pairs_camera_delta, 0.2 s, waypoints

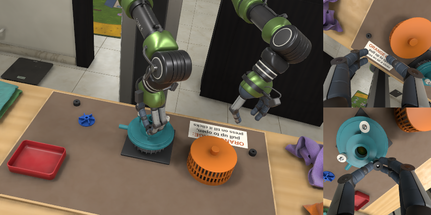R -33 53 873, -4 81 59, 63 48 -61, 10, tips 0 -15 144, 12 12 145, -12 13 145. L 248 25 888, 0 72 69, -93 24 -26, 41, tips 0 29 146, 12 -28 147, -12 -28 147. Base. Camera 740, 12 -75 -65

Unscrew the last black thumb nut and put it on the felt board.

R: position x=-1 y=+1 z=-3 rotation rx=+3.8 ry=-25.4 rz=-21.5 grip=-10 thumb thumb_x=+0 thumb_y=+20 thumb_z=-9 index index_x=+0 index_y=-13 index_z=-6 middle middle_x=+0 middle_y=-15 middle_z=-6 | L: position x=+0 y=+0 z=+0 grip=-1 thumb thumb_x=+0 thumb_y=+0 thumb_z=+0 middle middle_x=+0 middle_y=+0 middle_z=+0 | base forward=+0 left=+0 turn_left=+0.0
